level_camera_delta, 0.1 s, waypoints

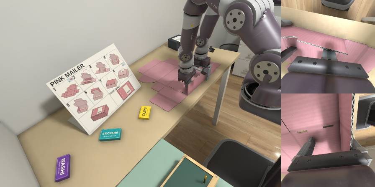R 273 589 822, 2 100 -1, 69 -2 -73, 93. L 181 576 710, 12 99 12, -70 17 -69, 0. Base. Camera 605, -10 64 77, 99 15 0

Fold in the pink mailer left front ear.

R501511499496499496501 L510500501500500500500 B500500500
